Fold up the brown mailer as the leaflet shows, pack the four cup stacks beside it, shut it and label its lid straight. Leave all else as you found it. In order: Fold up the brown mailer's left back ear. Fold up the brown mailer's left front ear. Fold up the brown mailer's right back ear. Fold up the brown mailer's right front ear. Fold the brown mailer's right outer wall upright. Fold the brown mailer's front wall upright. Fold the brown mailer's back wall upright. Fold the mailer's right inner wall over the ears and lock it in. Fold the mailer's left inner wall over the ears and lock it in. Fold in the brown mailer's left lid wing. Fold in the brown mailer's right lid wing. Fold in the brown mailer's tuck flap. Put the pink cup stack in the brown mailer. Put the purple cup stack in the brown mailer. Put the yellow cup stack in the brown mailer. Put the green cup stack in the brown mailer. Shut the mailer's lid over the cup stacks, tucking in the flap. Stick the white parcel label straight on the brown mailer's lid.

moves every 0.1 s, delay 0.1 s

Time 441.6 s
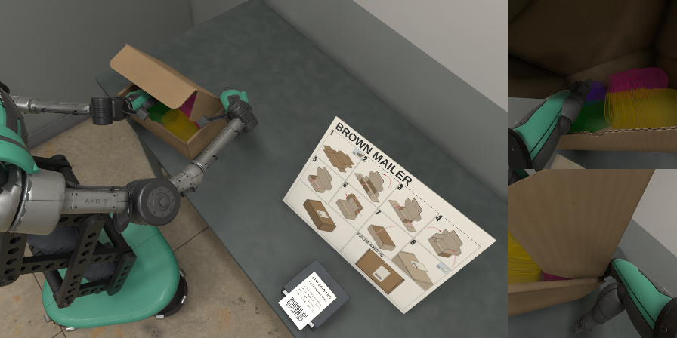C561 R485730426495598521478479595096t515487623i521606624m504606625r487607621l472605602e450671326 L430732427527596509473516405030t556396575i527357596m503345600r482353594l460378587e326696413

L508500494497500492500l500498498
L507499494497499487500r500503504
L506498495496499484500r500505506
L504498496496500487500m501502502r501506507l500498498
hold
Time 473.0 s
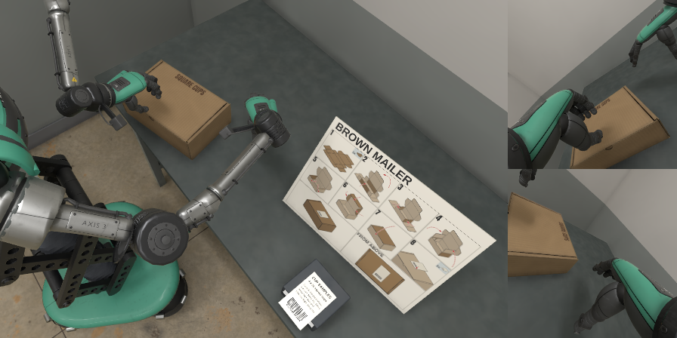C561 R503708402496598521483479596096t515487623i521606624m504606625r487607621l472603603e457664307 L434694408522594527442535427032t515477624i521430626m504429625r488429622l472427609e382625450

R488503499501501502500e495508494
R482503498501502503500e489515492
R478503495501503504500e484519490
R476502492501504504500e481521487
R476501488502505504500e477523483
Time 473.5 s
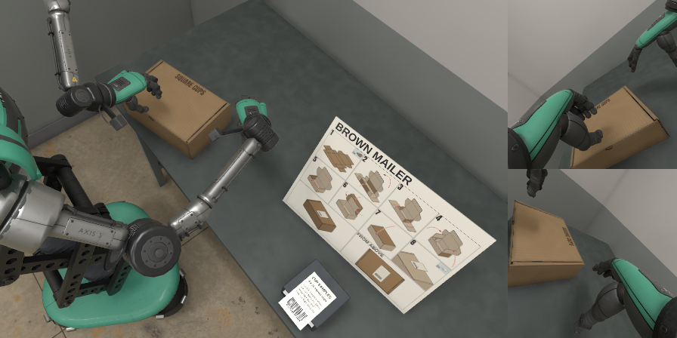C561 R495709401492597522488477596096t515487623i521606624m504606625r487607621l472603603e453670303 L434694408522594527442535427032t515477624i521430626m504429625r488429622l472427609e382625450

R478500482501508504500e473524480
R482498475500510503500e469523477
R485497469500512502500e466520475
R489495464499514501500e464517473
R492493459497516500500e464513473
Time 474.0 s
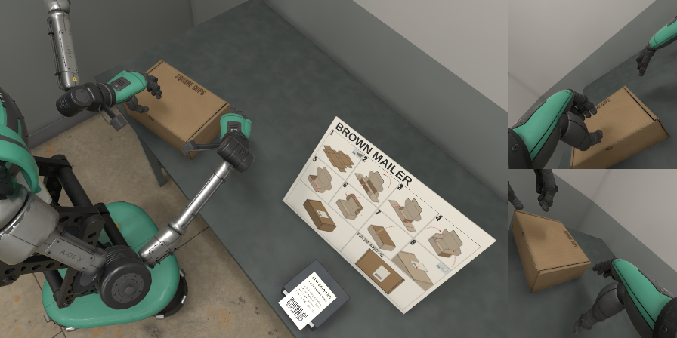C561 R485709389492596526506475597096t515487623i521606624m504606625r487607621l472603603e438682292 L434694408522594527441535427032t515477624i521430626m504429625r488429622l472427609e382625450

R495493456496517499500e465509473
R496492456496516498500e466505473
R497491458496515497500e469502476
R497491461495513497500e473500479
R498492467495511497500
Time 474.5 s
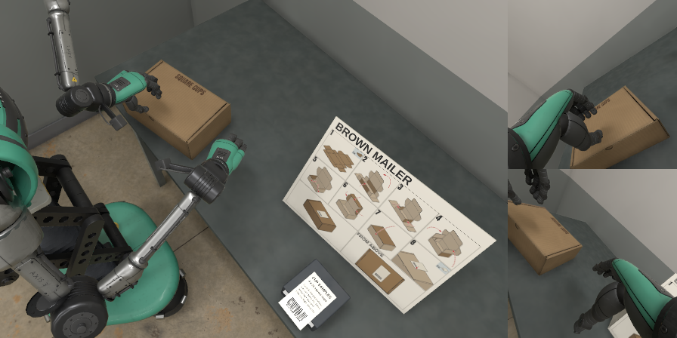C561 R483704366502598521533479592096t515487623i521606624m504606625r487607621l472603603e420686278 L434694408522594527441535427032t515477624i521430626m504429625r488429622l472427609e382625450

R499493475496509498500
R499495484498506499500
R499498492499503499500
hold
hold
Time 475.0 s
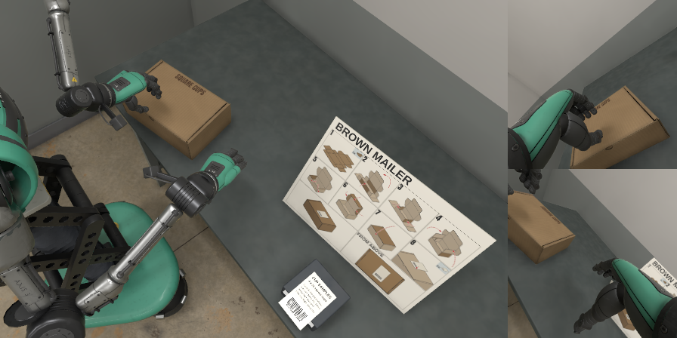C561 R482702356508598516543482588096t515487623i521606624m504606625r487607621l472603603e412685272 L434694408522594527442535427032t515477624i521430626m504429625r488429622l472427609e382625450

hold
R500499500
R500499500 L500500497499501501500
L499501492497502503500e499507500
L499502487495503504500e498511501
L499502482494505506500e498514501
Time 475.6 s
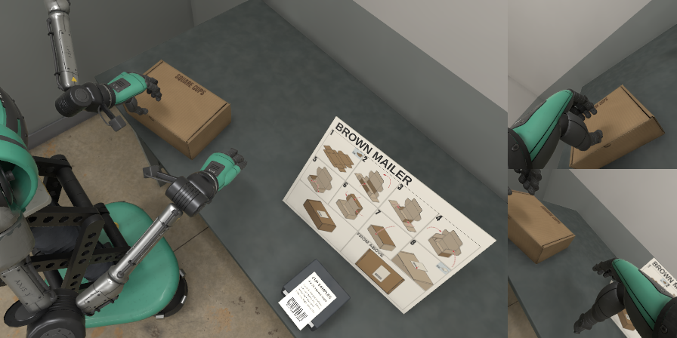C561 R482702356508598516543482589096t515487623i521606624m504606625r487607621l472603603e412685272 L434695406520595524439531427032t515477624i521430626m504429625r488429622l472427609e381626450

L500501477492507507500e497517501
L500500473491508508500e496522501
L500498470489510508500e494526500
L500496469487511508500e492529500
L501493469486513508500e490532499
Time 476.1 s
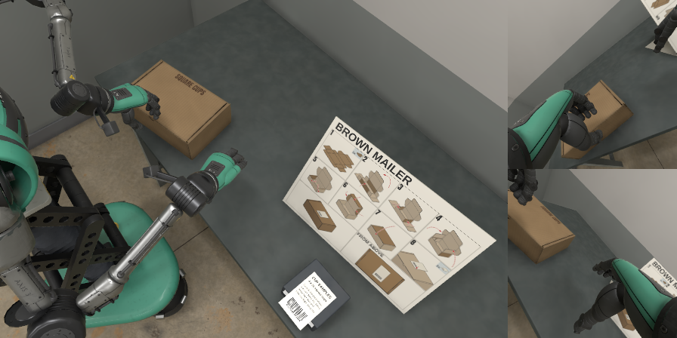C561 R482702356508598516543482589096t515487623i521606624m504606625r487607621l472603603e412685272 L433695392509599506426511433032t515477624i521430626m504429625r488429622l472427609e380636451

L502489472485514507500e487534499
L504486476484515505500e484536498
L505483482484515503500e480538497
L506482490484515501500e477538495
L507481499485514499500e474538494
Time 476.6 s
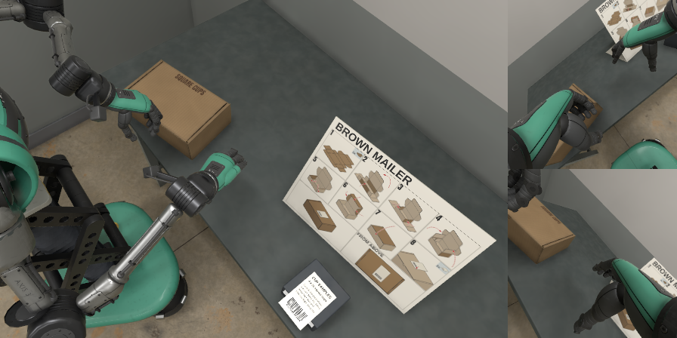C561 R482702356508598516543482589096t515487623i521606624m504606625r487607621l472603603e412685272 L435687378497598479412487455032t515477624i521430626m504429625r488429622l472427609e373654450

L507483509486513497500e471538492
L507485519487512495500e467537490
L506489529489510492500e464534489
L504495539492507491500e461532488
L500501547495505490500e459529486
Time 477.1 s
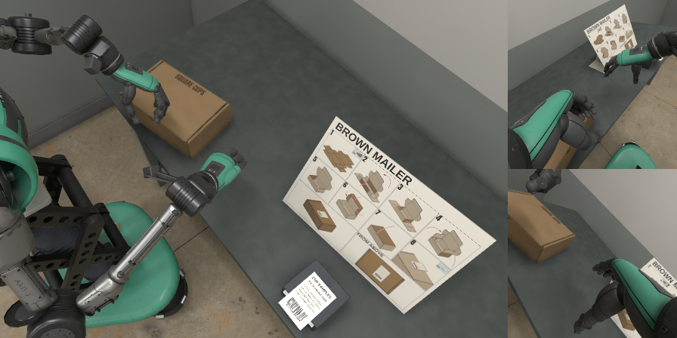C561 R482702356508598516543482589096t515487623i521606624m504606625r487607621l472603603e412685272 L439679387498591458403487478032t515477624i521430626m504429625r488429622l472427609e357673445

L496506554498503489500e457525485
L490511559501501489500e456521484
L484516562504500491500e456517484
L478519564506499492500e457513484
L473521563509498493500e458509484
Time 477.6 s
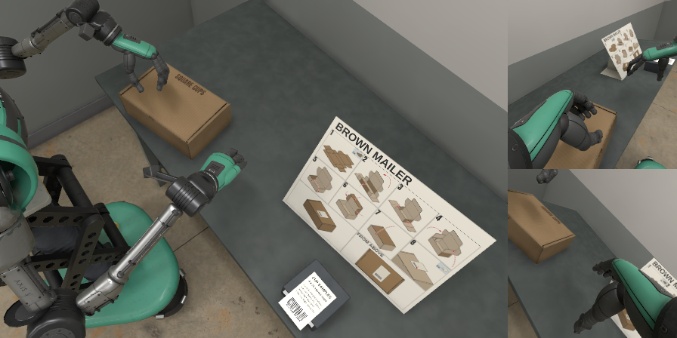C561 R482702356508598516543482589096t515487623i521606624m504606625r487607621l472603603e412685272 L435684416512590458402505482032t515477624i521430626m504429625r488429622l472427609e335685438

L468523561511498495500e459506484
L464521557513498496500e461503485
L461520554514497498500e463500486
L460518549514498500500e467498488
L462515544513498501500e471495489
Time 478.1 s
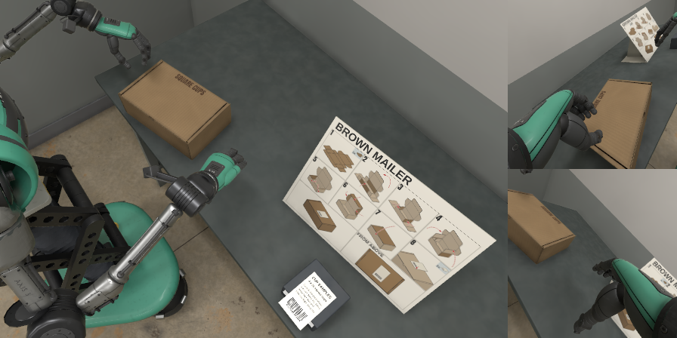C561 R482702356508598516543482589096t515487623i521606624m504606625r487607621l472603603e412685272 L417696448521595478403516480032t515477624i521430626m504429625r488429622l472427609e313688430

L464512538512499501500e474495490
L467509532511499502500e478494492
L471507526510499502500e482495494
L477504520508500502500e486495495
L483503514506500502500e490496497
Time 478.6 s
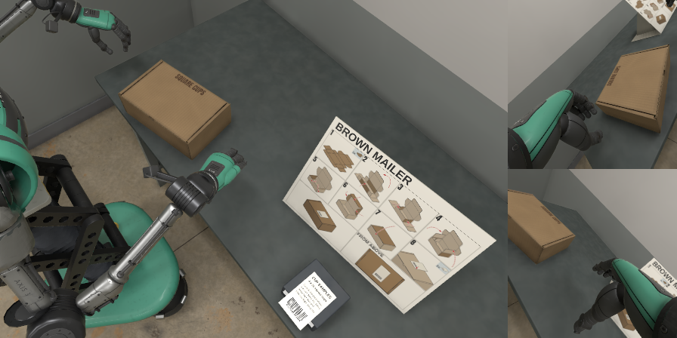C561 R482702356508598516543482589096t515487623i521606624m504606625r487607621l472603603e412685272 L400701466519598498403518482032t515477624i521430626m504429625r488429622l472427609e300685425

L489501509504500502500e494497498
L495501505e497499499
Le499500500
L500500500
hold
hold
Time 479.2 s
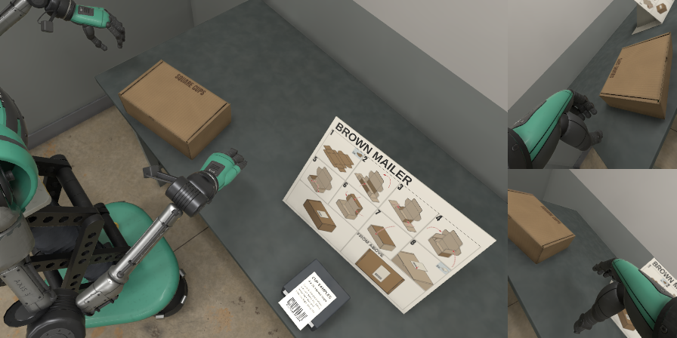C561 R482702356508598516543482589096t515487623i521606624m504606625r487607621l472603603e412685272 L396702470517599503403517483032t515477624i521430626m504429625r488429622l472427609e297684424

B499498500
B497492500
B494485501
L501498497501500500500 B490477501
B487470502
